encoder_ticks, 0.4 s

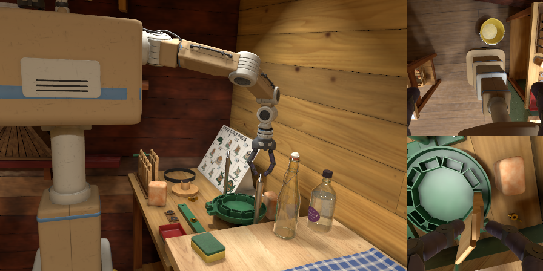R joints 104 119 -131 68 -61 5 150, -8 -703 1021, 0 1 -100, -30 -95 -1, 24, tips 0 -20 146, 0 20 147. L joints 156 -10 -147 69 -54 84 -109, 391 122 1493, 0 0 -100, 0 -100 0, 126, tips 0 75 146, 0 -74 147. Torso joints 758. Base. Camera -1060 -62 1476, 91 -34 -25, -33 -94 6
3226,3400,555,2817,1357,2101,3754,24,0,-20,146,0,20,147,3825,1936,379,2829,1439,2999,806,126,0,75,146,0,-74,147,758,0,0,2048

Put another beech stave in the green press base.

3124,3443,662,3129,1336,1990,3638,24,0,-20,146,0,20,146,3824,1935,379,2828,1440,2999,807,126,0,75,146,0,-74,147,758,0,0,2048
